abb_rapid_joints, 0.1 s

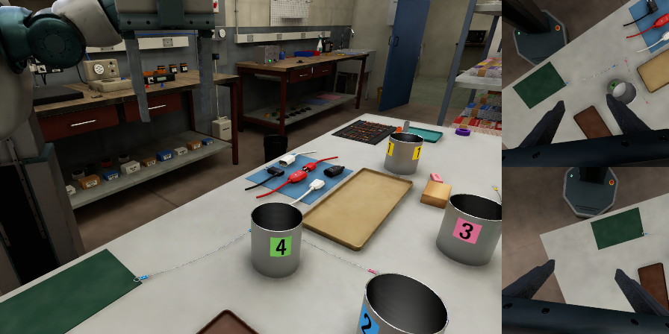R joints 105 13 -83 100 -74 97 -91, 521 27 1153, 0 0 -100, 0 100 0, 128. L joints -9 113 22 127 -65 85 -137, 403 427 1145, 0 0 -100, -2 100 0, 88. Torso joints 731. Base. Camera 893 351 1269, -83 35 -43, 39 92 -1
T_ROB_R: MoveAbsJ [105.2,13.3,-83.1,100.1,-73.6,97.3,-91.2], vmax, fine, tool0;
T_ROB_R: g_MoveTo 128.0;
T_ROB_L: MoveAbsJ [-9.1,113.1,21.7,126.7,-64.8,85.3,-136.7], vmax, fine, tool0;
T_ROB_L: g_MoveTo 88.2;
Set_torso [731.3];
Set_base [0.0,0.0,0.0];

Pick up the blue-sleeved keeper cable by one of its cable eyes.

T_ROB_R: MoveAbsJ [105.2,13.2,-83.1,100.1,-73.6,97.4,-91.2], vmax, fine, tool0;
T_ROB_L: MoveAbsJ [-4.1,108.2,16.5,126.8,-68.2,88.4,-129.4], vmax, fine, tool0;
T_ROB_L: g_MoveTo 48.2;
Set_base [0.2,0.1,0.0];
